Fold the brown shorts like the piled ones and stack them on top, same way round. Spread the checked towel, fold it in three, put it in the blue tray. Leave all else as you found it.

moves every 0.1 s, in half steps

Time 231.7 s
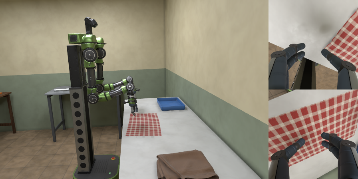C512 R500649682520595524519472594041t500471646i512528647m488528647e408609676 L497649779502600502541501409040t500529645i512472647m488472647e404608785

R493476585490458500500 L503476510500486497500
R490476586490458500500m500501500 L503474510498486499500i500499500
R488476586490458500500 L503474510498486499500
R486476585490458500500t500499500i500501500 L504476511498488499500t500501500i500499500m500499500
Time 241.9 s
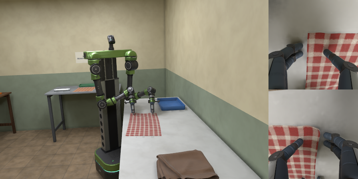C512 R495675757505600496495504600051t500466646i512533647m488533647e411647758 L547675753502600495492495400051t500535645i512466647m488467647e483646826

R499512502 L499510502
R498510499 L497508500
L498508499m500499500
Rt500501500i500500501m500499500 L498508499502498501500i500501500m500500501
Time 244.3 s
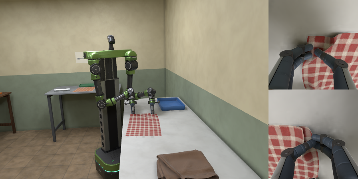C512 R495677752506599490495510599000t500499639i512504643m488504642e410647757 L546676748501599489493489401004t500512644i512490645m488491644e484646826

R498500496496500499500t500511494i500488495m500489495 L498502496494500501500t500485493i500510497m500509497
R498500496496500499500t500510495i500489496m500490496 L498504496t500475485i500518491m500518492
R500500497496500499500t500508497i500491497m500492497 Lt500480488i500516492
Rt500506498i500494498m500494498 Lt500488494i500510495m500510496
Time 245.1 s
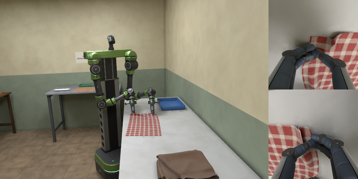C512 R495677751506599487495513599000t500500640i512503643m488503643e410647757 L546676747501599487493487401000t500507644i512495645m488496644e483646826

Rt500494505i500501503m500501503
Rt500493506 Lt500497501i500502502m500501502
Ri500501503m500501503 Lt500496500i500503501m500502501
Rt500499503i500499502m500498501 Lt500495500i500504501m500503501
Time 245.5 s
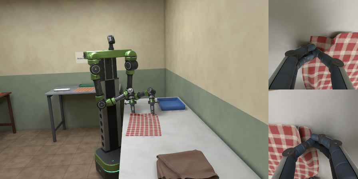C512 R495676751506599487495513599000t500496644i512502645m488504646e410647757 L546676747501599487493487401000t500507646i512497647m488497646e483646826

Rt500501502i500498502m500497501 Lt500492496i500505498m500504498
Rt500502501i500498501m500496500 Lt500481490i500513493m500513494
Rt500502499i500499500m500497499 Lt500471481i500521487m500521488
Rt500514493i500489495m500488494 Lt500471481i500522487m500522488
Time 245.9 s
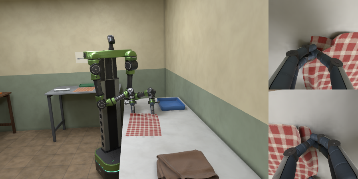C512 R495676752506599487495513599000t500496645i512501646m488503647e410647757 L546676747501599487493487401000t500502644i512500646m488500645e483646826

R500500500t500523486i500482490m500480489 L500500500500500500500t500473482
Rt500527482i500478487m500477486 Lt500475483
Rt500524483 Lt500478485m500518489
Rt500523484m500479487
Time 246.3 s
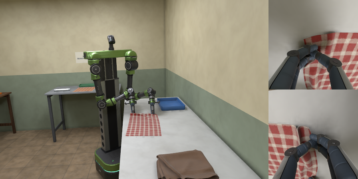C512 R495676751506599487495513599000t500501642i512499645m488499645e410647757 L546676747501599487493487401000t500499642i512503644m488503644e483646826

Ri500480488m500480488
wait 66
R497490500496500502500 L497498500497500500500
R498484499495502504500 L497498500494500501500
R499482492 L497498500
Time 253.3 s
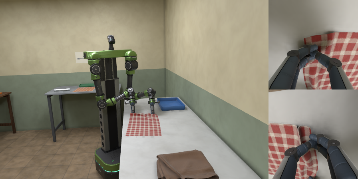C512 R495675751505599486495515599000t500501642i512499645m488499645e411647758 L546676747501599486493486401000t500499642i512503644m488503644e483646826

R499486484497500500500
R497498480 L497500500
R497508480 L497502500
R498516486
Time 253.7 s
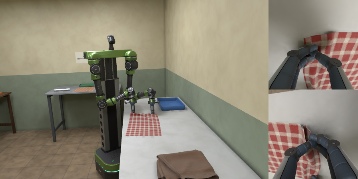C512 R495674748505599484495516599000t500501642i512499645m488499645e411647757 L546677747501599484493485401000t500499642i512503644m488503644e483646826

R499518492t500521486 L498500499i500517490m500516490
R499510492t500514491i500488492m500488492 L498498493t500486491i500510494m500510494
R500502490497500500500t500501499i500498498m500498498 L497496488497500500500t500498499i500500499m500500499
R500496493t500486503i500512501m500512501 L497494488t500514503i500486502m500486502
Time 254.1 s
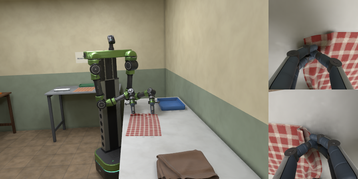C512 R495676746505599484495516599000t500500643i512500645m488500645e410647757 L546676746501599484493484401000t500499643i512501645m488501645e483646826

Rt500491503i500507501m500507501 L499494492497500500500t500509503i500492502m500492502
R499496504498500499500t500484503i500513501m500513501 L498496496497500500500t500516503i500485502m500485502
R500496507t500493502i500506501m500506501 L497496500t500510503i500492502m500492502
R500496510496500499500t500490501i500510501m500510501 L498498503497500500500t500517503i500485502m500485502
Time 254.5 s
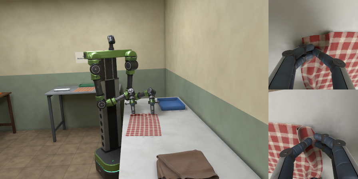C512 R495676746505598483495517598007t500487645i512511646m488511646e410647757 L546676745500598482493483402002t500510645i512491646m488491646e483646826

R498498509t500497500i500504500m500504500 Lt500505501i500495501m500495501
R498498509t500492500i500508500m500508500 L499498502497500500500t500509500i500490500m500488500
R498498509497500500500t500497500i500505500m500504500 L499498502t500504500i500494501m500492501
R501498508t500493500i500508500m500508500 L499498502497500500500t500507500i500488500m500486501
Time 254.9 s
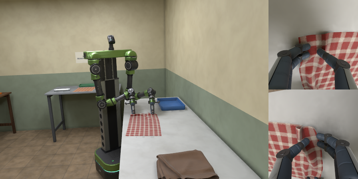C512 R495675748505598481495519598017t500482646i512516646m488516646e411647757 L546675745500598481493481402016t500518645i512485646m488485646e483646826

R500498510t500496500i500505500 L498498503t500504500
R498498509498500499500t500493500i500509500m500510500 L498498503496500499500t500506500i500487500m500486501
R498498509497500500500t500496500
R500498507t500494500i500510501m500510501 L499500504t500506500i500489500m500487500
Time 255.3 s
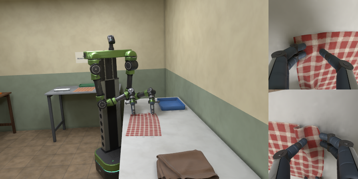C512 R496675749505598480495521598032t500475646i512524646m488525646e411646758 L546675745500598479493479402034t500525645i512473646m488474646e482645826

R501498508497500500500i500509501m500509501 L499500504497500500500t500506500i500490500m500488500
R501498508t500495500i500510501m500510501 Lt500505500i500491500m500488500
R500500510497500498500i500509500 L500500503497500500500m500491501
Rm500507500 Li500496501
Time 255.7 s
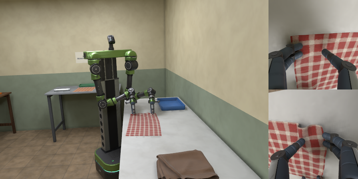C512 R496674750505597478495522597045t500470646i512531646m488532647e412646758 L546674745500598478493478403048t500530646i512465646m488465645e482645827

R498500503500500500500 Li500498501m500496501
R497498500506500502500m500503500 L498498503506500499500i500500501m500497502
R498492499512500501500i500502501 L496494505511500498500i500501501m500498502
R500488500517500500500i500500501m500500501 L496490505517500498500i500502501m500500502
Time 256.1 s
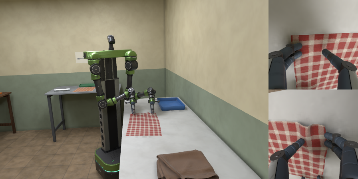C512 R496674751505598481495519598049t500469646i512536646m488535646e412646758 L546674746501598481493481402050t500531646i512465647m488463647e482646826

R500486500517500500500i500496500m500496500 L498488503518500499500i500505500m500502501
R497486500519500502500i500494500m500495500 L498486503518500499500m500506500
R497488500517500500500 L499486504518500499500m500506499
R497490500513500500500m500497500 Li500502500
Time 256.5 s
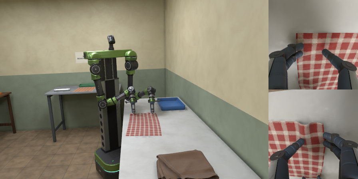C512 R496672751504600492495508600045t500469646i512531647m488532647e413646758 L546672747501600492493492401046t500531646i512469647m488467648e486646824

L498494503
hold
hold
hold
hold
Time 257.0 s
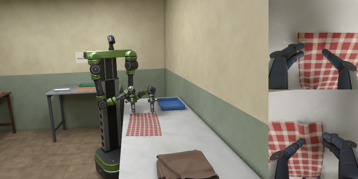C512 R496671751504600495495505600044t500469646i512530647m488530647e413646757 L546672747501600494493494400044t500531646i512470647m488469647e487646823

hold
hold
R497502500
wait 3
R498502499502500501500 L499502502503500500500
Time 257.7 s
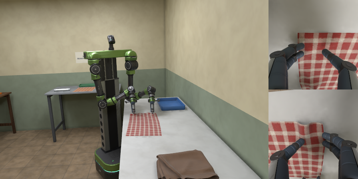C512 R496672751504600495495505600044t500469646i512530647m488530647e413646757 L546672747501600494493494400044t500531646i512470647m488469647e487646823

R498506499504500501500 L499504502504500501500
R500512497506500499500 L498510503506500499500
R498516496506500499500 L498514503504500501500m500501500
R496518495506500499500 L496518505504500501500
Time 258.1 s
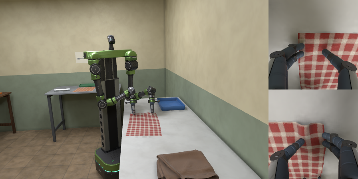C512 R496674750504600498495502600044t500469646i512530647m488530647e412646757 L546674747501600498493498400044t500531646i512470647m488470647e488646823

R496518495 L498518506506500502500
R498516496504500501500 L498516506507500500500
R500512497504500501500 L499512504
L499506502503500500500
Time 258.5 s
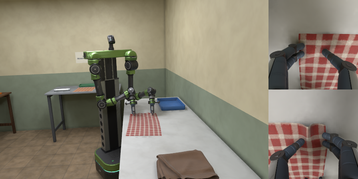C512 R496676750504600501495499600044t500469645i512530646m488530647e411646757 L546676748501600501493501400043t500531646i512471647m488471647e488646823

R498506499t500502500i500497500m500498500 Li500501500
R498506496t500507499i500495499m500494499 L498504499502500501500t500495499i500504499m500504499
Rt500516496i500488498m500488498 L497504498t500487497i500509498m500509498
R498506496503500500500t500525491i500481495m500481495 L498504496t500478493i500517496m500517496
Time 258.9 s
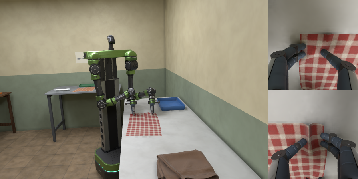C512 R496676749504600501495499600028t500479643i512524645m488523645e411646757 L546676748500600502493502400031t500524644i512475645m488475645e489646822

R498506496t500527489i500478493m500479493 L498504496t500472488i500522493m500522493
R498502493t500517493i500484495m500484495 L498502496t500478490i500519494m500519494
R499500494t500506499i500492499m500492499 L498500496t500490498i500510498m500511498
R498498496t500497503i500500501m500500501 L498498496t500501504i500502502m500503502
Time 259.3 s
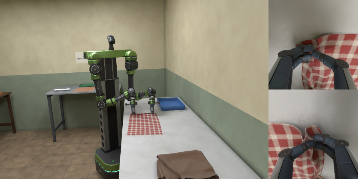C512 R496677748504600502495498600000t500496637i512509641m488509641e411647756 L546677747500600502493502400000t500505637i512491641m488490642e489647822

R498500496t500490507i500506504m500506504 L496498495t500504504i500499502m500501501
R499500494t500484507i500510504m500511504 L498500493t500506504i500497502m500498501
R499500494t500486507i500508504m500508504 L498500493501500498500t500509505i500494503m500495502
R499500494t500491504i500508504m500507503 Lt500511505i500492503m500492503
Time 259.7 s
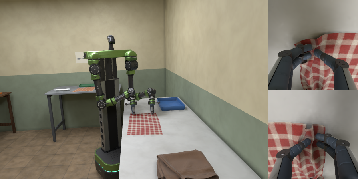C512 R496676747504600502495498600014t500485644i512515645m488516646e411646756 L546677746500600502493502400006t500511643i512489644m488488644e490647822

R498504496 L498500496t500507504i500495503m500494503
R499504494502500501500t500504499i500498500m500496499 L498502496t500501501i500499501m500499501
R499506494t500513495i500491497m500489496 L499502494502500501500t500496499i500504499m500504499
R498506493t500522490i500483494m500482493 L499504494t500489495i500510496m500510496
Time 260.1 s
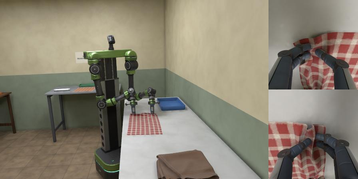C512 R496677746503600503494497600004t500490642i512512644m488511644e411646756 L545676745500600503493503400008t500512644i512487645m488487645e490647821

R498504493t500523488i500481492m500481492 L498504493t500482491i500515494m500515494
R496500495501500498500i500484493m500485493 L498500493t500480489i500517493m500517493
R498500496t500515492i500487495m500487495 L496498495501500498500t500484491
Rt500513494i500488496m500489496 Lt500485492i500512495m500513495
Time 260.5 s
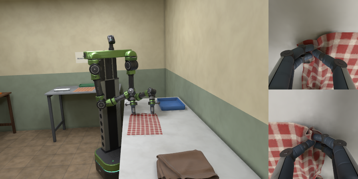C512 R496677745504600504494496600000t500495641i512508643m488507643e411647756 L545677744500600504493504400000t500506641i512493643m488492643e491647820

Rt500511494i500489496m500490496 Lt500487494i500511496m500511496
Rt500511495i500490496m500491497 Lt500488494i500509496m500510496
Rt500513494i500489496m500489496 Lt500486492i500512495m500512495
Rt500515492i500487494m500487495 Lt500483491i500514494m500514494
Rt500517490i500485493m500486493 Lt500482490i500515493m500515493
Rt500518489i500483492m500484492 Lt500481489m500516493
Rt500519489
hold
Li500516493
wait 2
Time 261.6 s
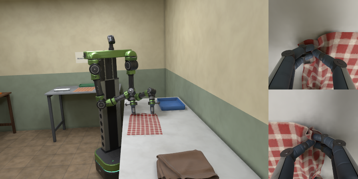C512 R496677745504600504494496600000t500495641i512507644m488506644e411647756 L545677744501600504493504400000t500506642i512494644m488494643e491647820

Lt500480489
Li500516492
hold
Lm500515493
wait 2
R498496499 L500494500
R498488499 L498488499
R498480496 L500480497
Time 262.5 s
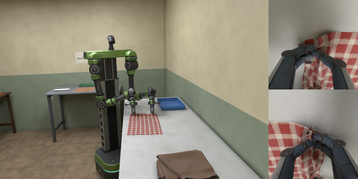C512 R496676745504600504494496600000t500495641i512507644m488506644e411647756 L545676744501600504493504400000t500506642i512494644m488495644e491647820

R498476496 L498476496t500480488
R498474493 L498472493
R498472493 L497470490
R497470490502500501500 L498468489502500501500
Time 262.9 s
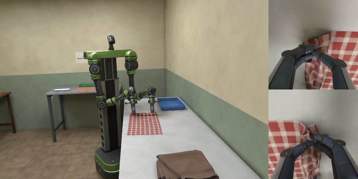C512 R496672744504600504494496600000t500495641i512507644m488506644e412646756 L545671743501600504493504400000t500506642i512494644m488495644e493647818

R498466489 L498468486
R498466486 L498466483
R499466482 L499466482
R496466479 L499464479
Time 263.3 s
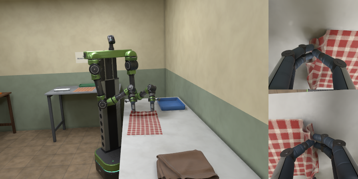C512 R496666741503600505495496600000t500495641i512507644m488506644e415646756 L545666740500600505493505400000t500506642i512494644m488495644e496647814

R495464476503500500500 L498464476503500500500
R496464472 L496464472
R497466468503500500500 L497466468503500500500
R498468466503500500500 L497468465503500500500
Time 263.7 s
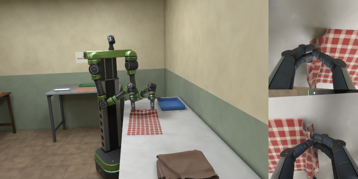C512 R496660736504600506495494600000t500495641i512507644m488506644e418646755 L545660735500600506493506400000t500506642i512494644m488495644e501646808

R497470465504500501500 L496470462506500499500
R497472460504500501500 L497472458506500499500
R497476458504500501500 L497474455506500499500
R497480455506502499500 L498478453506500499500
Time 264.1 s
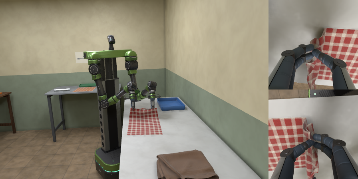C512 R496655729503600509495491599000t500495641i512507644m488506644e421645753 L545655727501600509493509401000t500506642i512494644m488495644e506645800

R495482454507502500500 L496482452506500499500
R495486451507500500500 L497486450507500500500
R495490451507500500500 L496488449508498499500
R495494451507500500500 L497494448508498499500
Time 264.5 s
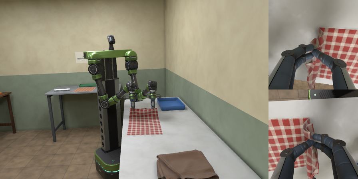C512 R495653721503599514495486599000t500495641i512507644m488506644e424644750 L545652719501599514494514401000t500506642i512494644m488495644e509642791

R496498449508500499500 L496498449508500499500
R496502452510500500500 L497502450508500499500
R496508452510500500500 L497506450508500499500
R498512453509502502500 L497512450508500499500
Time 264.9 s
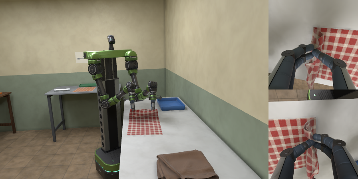C512 R495653712503598520495480598000t500495641i512507644m488506644e426643746 L545653710501598520494520402000t500506642i512494644m488495644e512639782

R497516455507502500500 L496514452508500499500
R497518458507502500500 L498518456508500499500
R495522461508500499500 L497520460508500499500
R496524462508500499500 L498524463508500499500
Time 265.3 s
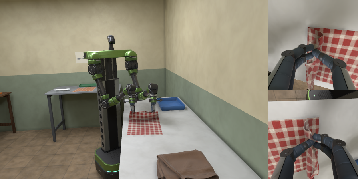C512 R495656704503597525496475597000t500495641i512507644m488506644e427643742 L545656701501597525494525403000t500506642i512494644m488495644e513636775

R495526466508500499500 L498526466
R497526470507500500500 L497528468506498499500
R498528473 L497528470506498499500
R498530476504500501500 L498528476506500499500
